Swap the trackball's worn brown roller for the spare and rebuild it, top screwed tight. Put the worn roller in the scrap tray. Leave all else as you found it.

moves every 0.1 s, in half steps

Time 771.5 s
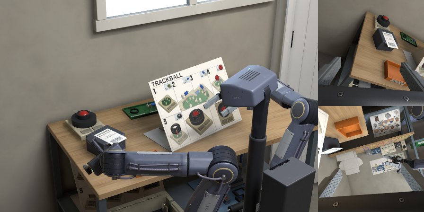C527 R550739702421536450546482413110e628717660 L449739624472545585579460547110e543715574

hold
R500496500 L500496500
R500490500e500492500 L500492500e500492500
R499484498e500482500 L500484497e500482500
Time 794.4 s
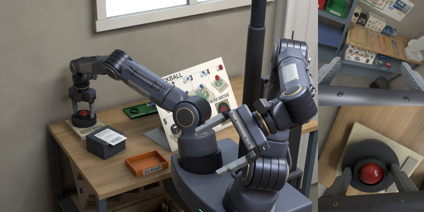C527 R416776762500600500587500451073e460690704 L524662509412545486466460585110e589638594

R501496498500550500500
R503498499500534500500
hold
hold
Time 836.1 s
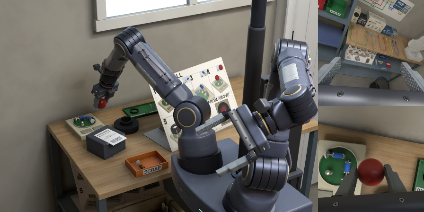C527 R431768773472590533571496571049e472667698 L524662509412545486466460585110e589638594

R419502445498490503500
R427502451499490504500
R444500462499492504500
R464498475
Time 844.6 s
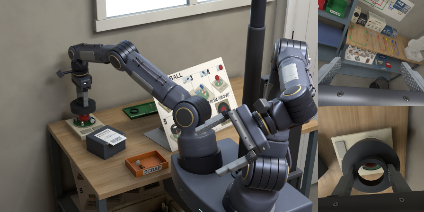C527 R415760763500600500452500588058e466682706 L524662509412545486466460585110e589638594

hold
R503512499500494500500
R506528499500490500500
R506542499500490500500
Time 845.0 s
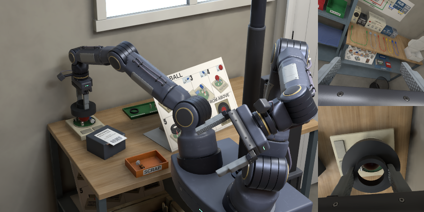C527 R416765762500600500448501585058e465683706 L524662509412545486466460585110e589638594

R503544499502494501500
R501542498502496501500
R501536498
R503530499e490520500
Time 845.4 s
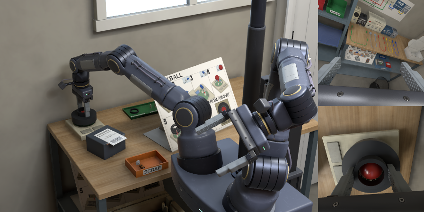C527 R416774762500600500446500584058e464687707 L524662509412545486466460585110e589638594

R503524499500504500500
R501512498500516500500
R503502499500532500500
R503502499500552500500
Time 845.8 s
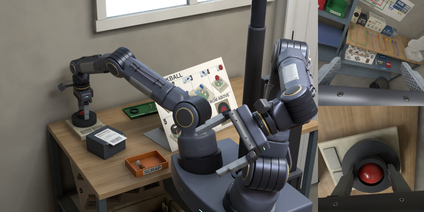C527 R416776762500600500460500592058e463689707 L525662509412545486466460585110e589638594

R503502499500568500500
R503502499500582500500
R503504499500592500500
R503504499500600500500
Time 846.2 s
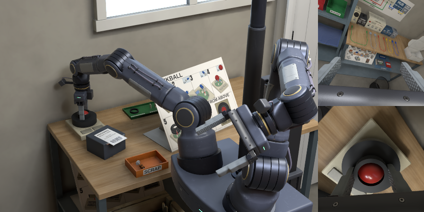C527 R416776762500600500521500598058e462690705 L525662509412545486466460585110e589638594

R503504499500600500500
R503504499500596500500
R503504499500598500500
R503504499500600500500e486512488
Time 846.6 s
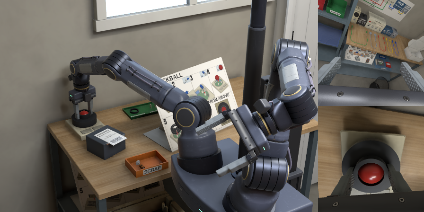C527 R416776762500600500580500560058e460691704 L525662509412545486466460585110e589638594

R503504499500598500500
R503504499500598500500
R503504499500598500500
R503504499500598500500
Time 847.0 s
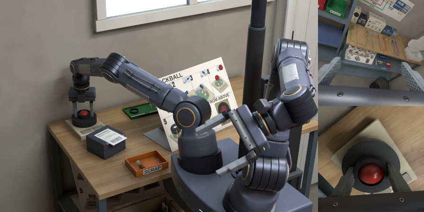C527 R415776762500600500600500492058e458693701 L525662509412545486466460585110e589638594

R504504501500598500500
R504504501500598500500
R504504501500596500500
R503504499500588500500
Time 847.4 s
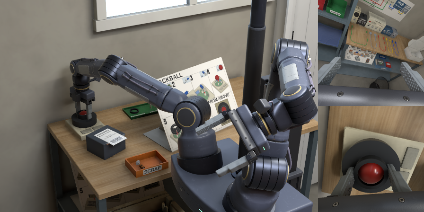C527 R415776762500600500571500429058e457694700 L524662509412545486466460585110e589638594

R503504499500574500500
R503504499500558500500e491512492
R504504501500542500500
R504504501500524500500
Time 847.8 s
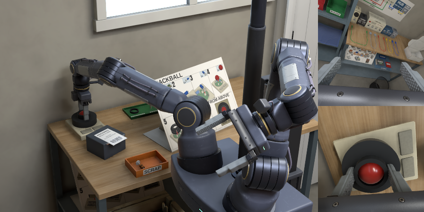C527 R415777762500600500539500408058e455696699 L524662509412545486466460585110e589638594

R504504501500510500500
hold
hold
R503504499500502500514
hold
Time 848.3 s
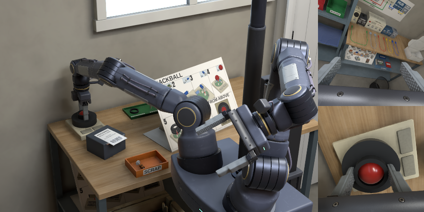C527 R415777762500600500537500407059e455696699 L525662509412545486466460585110e589638594

hold
R503502499500500500500
hold
hold
R504500498500492500500
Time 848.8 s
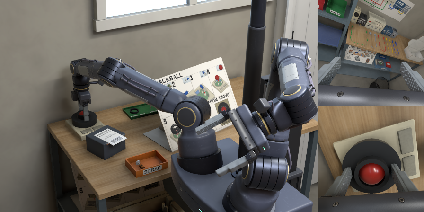C527 R415777763500600500537500407072e455696699 L524662509412545486466460585110e589638594

R504498498500476500500
R504496498500458500500
R504496498500440500500
R503496499500424500500
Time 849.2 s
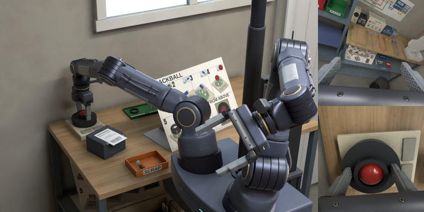C527 R416777762500600500562500422072e456695699 L524662509412545486466460585110e589638594

R503496499500412500500
R503496499500404500500
R501498498500402500500
R501498498500404500500
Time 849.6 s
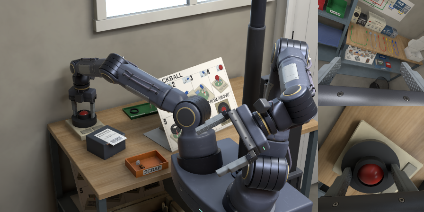C527 R416777762500600500598500479072e458693701 L524662509412545486466460585110e589638594

R503496499500404500500
R503496499500402500500e505496503
R503498499500404500500
R501500498500404500500
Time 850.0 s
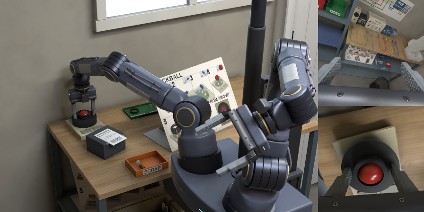C527 R416777763500600500588500548072e459692702 L524662509412545486466460585110e589638594

R503498499500404500500
R503498499500402500500
R503496499500404500500
R501496498500406500500
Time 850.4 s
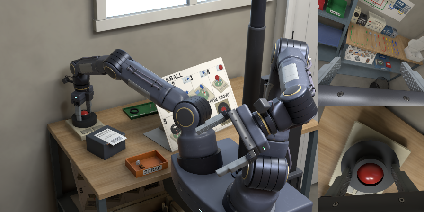C527 R416777763500600500534500594072e461690705 L524662509412545486466460585110e589638594

R501498498500406500500
R503500499500408500500
R503498499500418500500
R501496498500434500500e502500501
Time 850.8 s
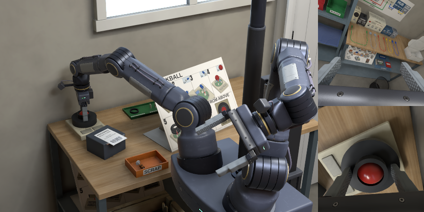C527 R416777763500600500469500595072e463689707 L524662509412545486466460585110e589638594

R501496498500450500500
R501498498500468500500
R503498499
hold
